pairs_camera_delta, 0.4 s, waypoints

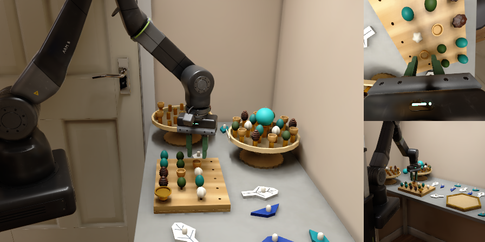R 46 96 1004, 1 92 39, -97 -8 22, 34. Base. Camera 559, -1 -92 -39

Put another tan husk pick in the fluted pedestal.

position x=+1 y=+30 z=+13 | base forward=+0 left=+0 turn_left=+0.0
